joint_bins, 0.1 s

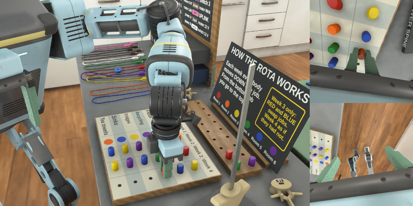R joints 151 27 -95 94 -64 97 -113, 491 -109 1044, 0 0 -100, 0 -100 0, 110. L joints -48 143 63 93 97 -69 114, 554 217 780, 0 0 -100, 87 -49 0, 16. Torso joints 327. Base. Camera 917 -196 1307, -60 62 -51, 72 69 -1

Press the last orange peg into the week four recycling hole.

128 128 128 127 128 128 128 255 128 128 128 127 128 128 127 1 128 128 128 128
